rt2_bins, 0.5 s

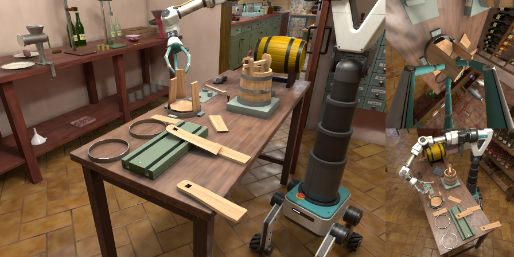R 370 -639 164, 38 66 -64, 33 55 76, 40, tips 0 -21 197, 27 10 199, -27 10 199. Base. Camera 1208 361 517, -61 -66 -45, -73 68 0

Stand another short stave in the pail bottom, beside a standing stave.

0 132 134 124 139 121 128 218 128 128 128 128 128 128 128 128 128 128 128 128
